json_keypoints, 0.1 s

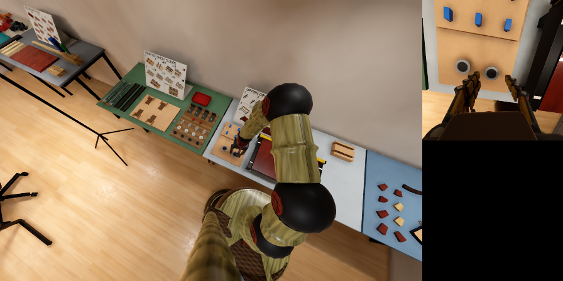R 413 201 84, 1 0 -100, 20 -98 0, 65. Base. Camera 31 222 1053, 36 18 -92, 44 -90 0
{"arm": {"points": [411.9, 201.4, 203.7, 404.2, 242.8, 83.6, 421.3, 160.0, 83.7]}, "base": [0.0, 0.0, 0.000]}

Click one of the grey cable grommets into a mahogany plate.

{"arm": {"points": [412.1, 199.7, 203.0, 404.3, 241.1, 83.0, 421.4, 158.3, 83.1]}, "base": [-0.1, 0.2, 0.000]}
